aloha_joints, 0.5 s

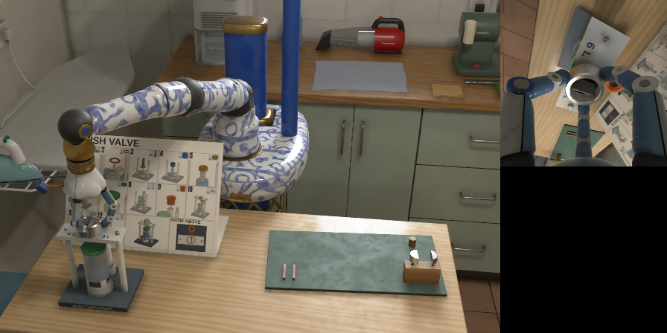R joints 8 63 -54 35 45 93 150, 637 -244 209, 1 -1 -100, -99 10 -1, 46, tips 0 -29 146, 29 15 146, -27 16 146. Torso joints 576. Base. Camera 1836 309 1102, -85 -13 -51, -14 99 -1
[0.142, 1.091, -0.937, 0.619, 0.792, 1.630, 2.612, 0.33, 0.000, -0.029, 0.146, 0.029, 0.015, 0.146, -0.027, 0.016, 0.146, 0.576, 0.000, 0.000, 0.000]

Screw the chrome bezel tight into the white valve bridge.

[0.140, 1.092, -0.936, 0.626, 0.791, 1.624, 2.604, 0.35, 0.000, -0.031, 0.146, 0.031, 0.016, 0.146, -0.028, 0.017, 0.146, 0.576, 0.000, 0.000, 0.000]
